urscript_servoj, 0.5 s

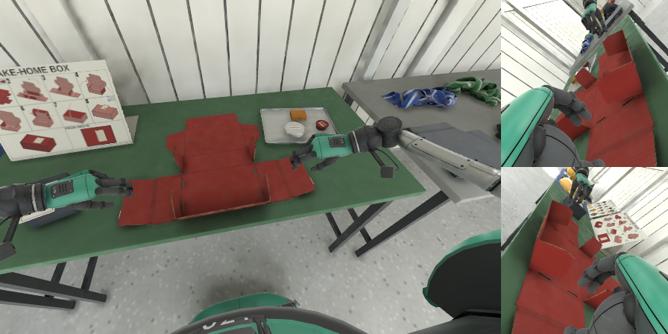R joints 20 69 -30 97 127 -55 -91, 446 -257 112, 22 33 -92, 14 92 37, 52, tips 15 13 124, 24 81 125, 6 81 125, -10 41 66, -21 39 59. L joints 8 66 -18 95 130 -55 -98, 445 271 97, 29 -38 -88, -17 88 -44, 52, tips 15 -13 125, 24 -80 125, 6 -81 125, -10 -40 66, -21 -39 60. Torso joints 289. Base. Head -11 46. Camera 112 -15 559, 62 -14 -77, -20 -98 2
servoj([0.3475, 1.2053, -0.5185, 1.6898, 2.2232, -0.9684, -1.5906]) # right
rq_move(117) # right
set_thumb([0.015, 0.013, 0.124]) # right
set_index([0.024, 0.081, 0.125]) # right
set_middle([0.006, 0.081, 0.125]) # right
set_ring([-0.010, 0.041, 0.066]) # right
set_little([-0.021, 0.039, 0.059]) # right
servoj([0.1333, 1.1456, -0.3180, 1.6606, 2.2678, -0.9518, -1.7084]) # left
rq_move(117) # left
set_thumb([0.015, -0.013, 0.125]) # left
set_index([0.024, -0.080, 0.125]) # left
set_middle([0.006, -0.081, 0.125]) # left
set_ring([-0.010, -0.040, 0.066]) # left
set_little([-0.021, -0.039, 0.060]) # left
set_torso([0.289])
set_base([0.000, 0.000, 0.0000])
set_head([-0.1994, 0.8000])

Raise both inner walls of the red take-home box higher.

servoj([0.0827, 1.1824, -0.3441, 1.5760, 2.4920, -0.9472, -1.9366]) # right
rq_move(116) # right
set_little([-0.021, 0.039, 0.060]) # right
servoj([-0.0114, 1.1154, -0.2058, 1.6085, 2.3831, -0.9561, -1.8727]) # left
rq_move(116) # left
set_index([0.024, -0.080, 0.126]) # left
